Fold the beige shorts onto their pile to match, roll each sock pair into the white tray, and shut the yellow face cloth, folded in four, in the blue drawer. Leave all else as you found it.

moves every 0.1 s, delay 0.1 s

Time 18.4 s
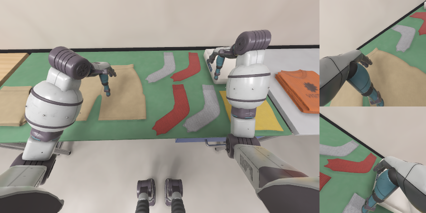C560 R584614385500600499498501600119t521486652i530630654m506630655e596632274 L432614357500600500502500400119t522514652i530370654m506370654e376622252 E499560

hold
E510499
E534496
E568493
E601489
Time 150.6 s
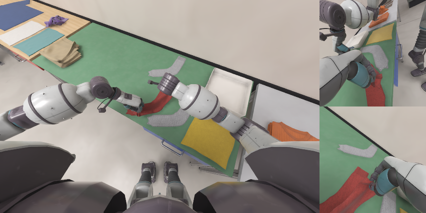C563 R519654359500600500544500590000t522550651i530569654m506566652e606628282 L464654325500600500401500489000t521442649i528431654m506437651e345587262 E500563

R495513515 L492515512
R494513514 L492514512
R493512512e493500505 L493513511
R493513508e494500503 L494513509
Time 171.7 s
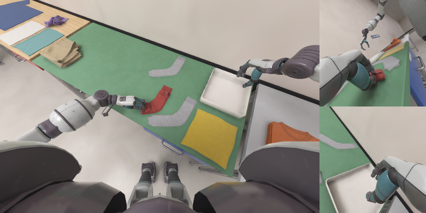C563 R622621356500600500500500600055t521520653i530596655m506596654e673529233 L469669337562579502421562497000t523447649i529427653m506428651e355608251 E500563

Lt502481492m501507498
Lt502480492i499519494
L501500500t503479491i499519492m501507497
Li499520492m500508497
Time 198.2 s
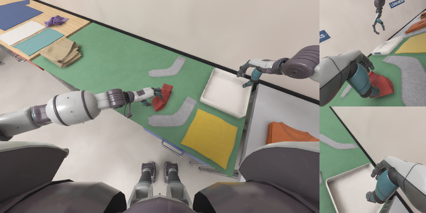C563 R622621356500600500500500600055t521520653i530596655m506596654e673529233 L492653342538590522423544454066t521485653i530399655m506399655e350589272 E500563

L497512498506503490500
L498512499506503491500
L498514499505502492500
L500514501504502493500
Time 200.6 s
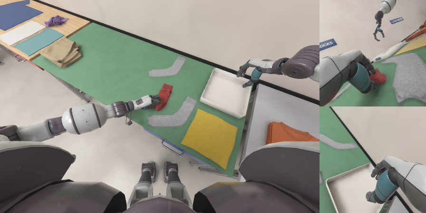C563 R622621356500600500500500600055t521520653i530596655m506596654e673529233 L494669343558576529432565465025t522464653i530420654m506417654e355601265 E500563

L500502500i500503500m500504500
Lm500504500
L500501500t500495499i500504499m500502500
Lt501483495i500512496m500505498
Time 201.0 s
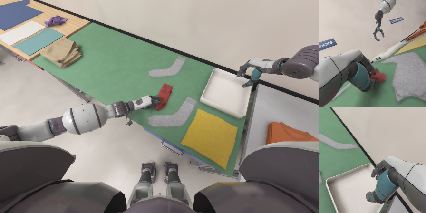C563 R622621356500600500500500600055t521520653i530596655m506596654e673529233 L494669343558576529432565465017t522460653i530424655m506422654e355602266 E500563

Lt503474491i500517494m500508497
Lt502482493i500512496
Lt501488496i499509497m500504499
Lt500492498i499508498m500502500
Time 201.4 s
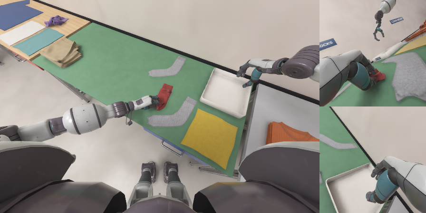C563 R622621356500600500500500600055t521520653i530596655m506596654e673529233 L494669343558576529432565465004t522451651i530428653m506426653e355602265 E500563

Lt500495499i499506499m500501500
L500500500500500501500m500502499
L501498500499499503500t501488496i500510496m501505498
L502496501497499506500t501489497i500509497
L502495501495499508500t501490497m500504499
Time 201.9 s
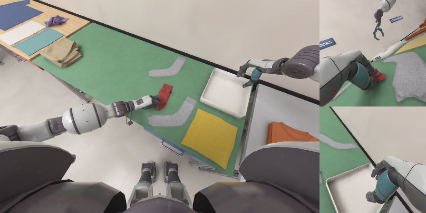C563 R622621356500600500500500600055t521520653i530596655m506596654e674529233 L494669343555578529431562464004t522452652i530429654m506427653e355601266 E500563

L503494501495499509500t500491497i500508497
L503494501495499510500t500492498i500507498
L504492502494498511500t500494498i500506498m500502499
L504492503493498512500t500495499i499505499m500501500
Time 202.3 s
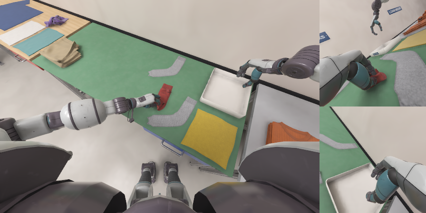C563 R622621356500600500500500600055t521520653i530596655m506596654e673529233 L495667343544587524424550459004t522452652i530429654m506428653e355597271 E500563

L505493503493498512500t500496499i499504499
L506492503493498513500t500498499i500503499
L506492503492497513500t500498499
L507491504491495514500t500499500i500502500m500501500
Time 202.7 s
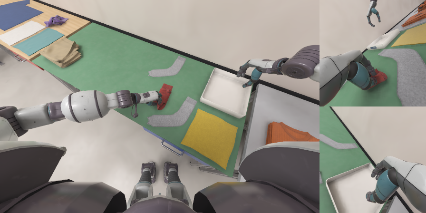C563 R622621356500600500500500600055t521520653i530596655m506596654e673529233 L497665344527595516418531452005t522454653i530430654m505427654e357593281 E500563

L507492505489494515500i500501500
L509490506489494515500t500499500
L509490508489494515500
L510492508489494515500e530493539
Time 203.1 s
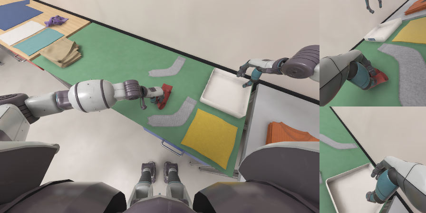C563 R622621356500600500500500600055t521520653i530596655m506596654e673529233 L498661346506600502419506442006t522455653i530430654m505428654e364591293 E500563

L510493509489493515500
L510495510489493516500t500499500
L509498510488493515500
L509500512488492513500
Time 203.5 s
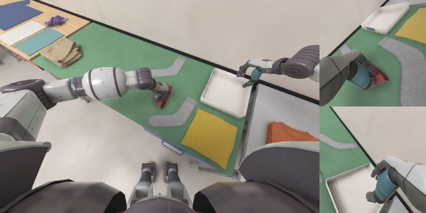C563 R622621356500600500500500600055t521520653i530596655m506596654e673529233 L501659348485598486426480435006t522455653i530430654m505428654e377588308 E500563

L508501513488491512500
L509501513488491511500
L509502513488491511500
L508502513488491511500
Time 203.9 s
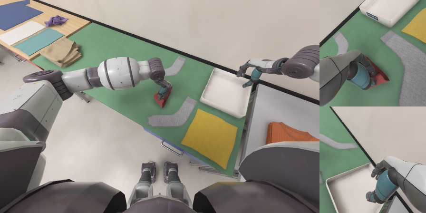C563 R622621356500600500500500600055t521520653i530596655m506596654e673529233 L504659353473590466440457433006t522455653i530430654m505428654e391588319 E500563

L508503513489492510500
L508503514490492509500
L507503514490492508500
L506504513491492507500
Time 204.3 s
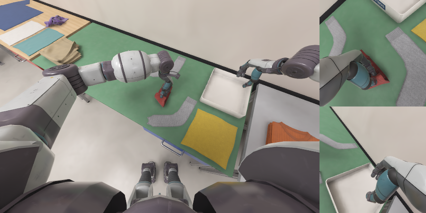C563 R622621356500600500500500600055t521520653i530596655m506596654e673529233 L507660357467579448456438435006t522455653i530430654m505428654e405587327 E500563

L505506512492491505500e522499509
L505507512493491504500
L504508513494492503500
L504508512495493503500
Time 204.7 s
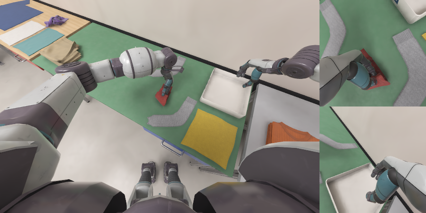C563 R622621356500600500500500600055t521520653i530596655m506596654e673529233 L509662362469569435469428438006t521455653i530430654m505428654e415587330 E500563

L503508511495494503500
L503508510496494503500
L503507509497495502500
L502504505498497501500
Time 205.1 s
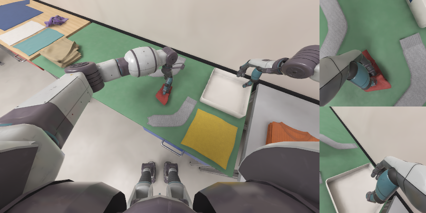C563 R622621356500600500500500600055t521520653i530596655m506596654e673529233 L511665366472563427477422441006t521455653i530430654m505428654e422589332 E500563

hold
hold
hold
L500501502
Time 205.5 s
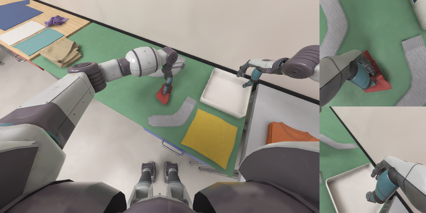C563 R622621356500600500500500600055t521520653i530596655m506596654e673529233 L511666367473562426479421442006t521455653i530430654m505428654e424589332 E500563

L501502504
L502502504
L501502504
L500500502t500500499i500499500m500499500
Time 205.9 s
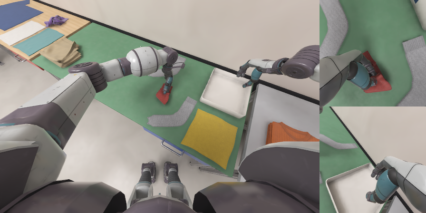C563 R622621356500600500500500600055t521520653i530596655m506596654e673529233 L512666368473562426479421442006t521455653i530430654m506428654e425589332 E500563

L500499500t500502499i500497500m500498500
L500498498t500503500i500496500m500497500
hold
L499498499t500503501i500497501m500497501
